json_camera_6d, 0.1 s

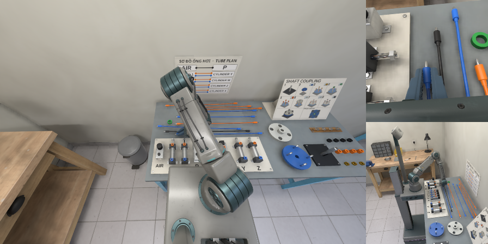R -29 79 852, -71 42 57, -2 -82 58, 12. Base. Head 0 54. Camera 759, 0 -58 -81
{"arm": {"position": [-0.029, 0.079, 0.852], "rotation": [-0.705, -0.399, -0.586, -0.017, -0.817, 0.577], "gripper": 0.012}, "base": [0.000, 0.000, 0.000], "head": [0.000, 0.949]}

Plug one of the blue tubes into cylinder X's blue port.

{"arm": {"position": [-0.030, 0.066, 0.834], "rotation": [-0.724, -0.396, -0.565, -0.004, -0.817, 0.577], "gripper": 0.000}, "base": [0.000, 0.000, 0.001], "head": [0.000, 0.948]}
